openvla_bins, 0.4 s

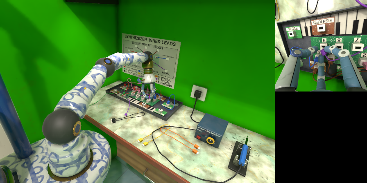R 81 33 999, 9 98 16, -26 -13 96, 21, tips 0 -19 147, 16 10 147, -16 10 147. Base. Camera 1427, 3 -88 -47

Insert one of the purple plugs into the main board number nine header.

127 129 128 128 126 132 39 128 128 128 128 128 128 128 128 128 128 128 128
